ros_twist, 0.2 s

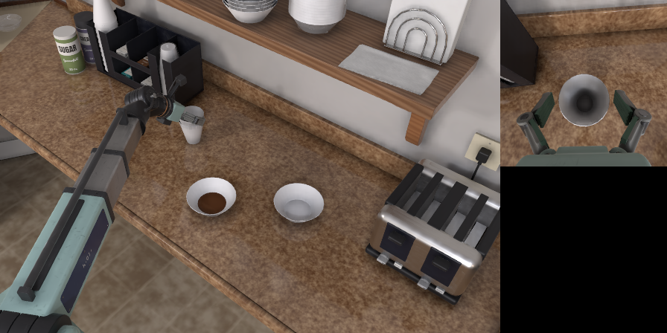R 811 340 105, 75 -2 -67, -3 -100 0, 96. Camera 8 -542 1076, 55 44 -71, 63 -78 1

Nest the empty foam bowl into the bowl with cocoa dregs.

twist: {linear: {x: -0.024, y: -0.005, z: 0.067}, angular: {x: 0.00, y: 0.00, z: 0.00}}
gripper: {position: 0.096}
